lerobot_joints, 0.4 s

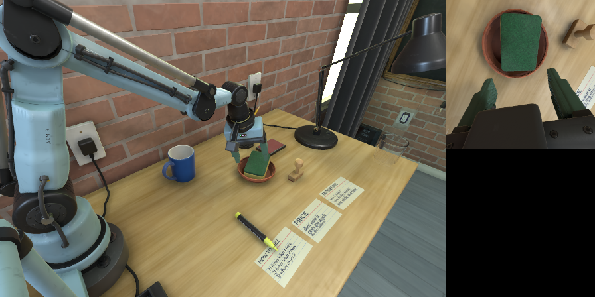R joints 6 19 124 -2 72 -45, 452 -50 1002, 31 -6 -95, 60 -76 24, 72. Camera 58 -374 1384, 54 61 -58, 75 -66 0
{"j1.pos": 5.6, "j2.pos": 19.0, "j3.pos": 124.3, "j4.pos": -1.6, "j5.pos": 71.7, "j6.pos": -45.1, "grip.pos": 77}

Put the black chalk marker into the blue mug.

{"j1.pos": 7.1, "j2.pos": 14.0, "j3.pos": 127.0, "j4.pos": -5.5, "j5.pos": 74.7, "j6.pos": -63.1, "grip.pos": 77}
